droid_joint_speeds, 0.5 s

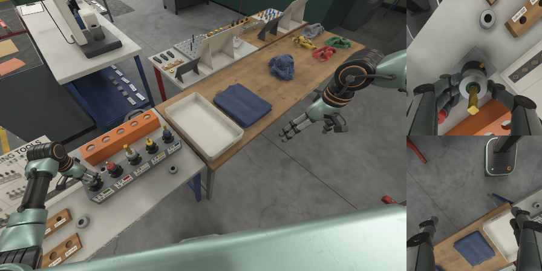R joints -17 116 122 -77 61 123, 395 -396 420, 0 0 -100, 0 100 0, 126, tips 0 -75 146, 12 74 147, -12 74 147. L joints 10 31 82 31 -93 -110, 463 440 161, 0 0 -100, 27 96 0, 41, tips 0 29 145, 12 -29 146, -12 -29 146. Torso joints 924. Base. Camera 126 -11 875, 56 -9 -82, -16 -99 0

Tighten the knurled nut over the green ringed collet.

[0.00, 0.00, 0.00, 0.00, 0.00, 0.00, 0.00, 0.000, 0.000, 0.000, 0.000, 0.000, 0.000, 0.000, 0.000, 0.000, 0.01, -0.01, 0.00, -0.02, -0.01, -1.17, 0.79, 0.000, 0.000, 0.000, 0.000, 0.000, 0.000, 0.000, 0.000, 0.000, 0.000, 0.000, 0.000, 0.000]
